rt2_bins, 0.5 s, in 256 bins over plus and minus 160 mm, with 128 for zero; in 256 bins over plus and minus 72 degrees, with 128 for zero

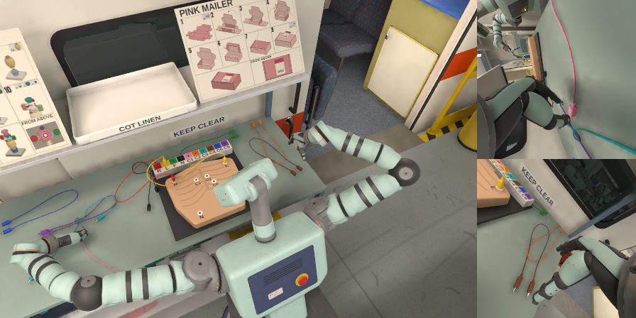R 438 -315 141, 0 0 -100, 100 0 0, 81, tips 13 -10 103, 18 89 104, 3 90 105. L 531 573 35, 70 -16 -70, 22 98 0, 16, tips 13 -19 104, 13 -60 105, 5 -36 62. Base. Camera -226 263 1096, 58 -27 -76, -44 -90 -2

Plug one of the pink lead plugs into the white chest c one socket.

0 128 128 128 128 128 128 0 128 128 128 128 128 128 128 128 128 135 126 113 129 127 128 203 128 128 128 128 128 128 128 128 128 128 128 128
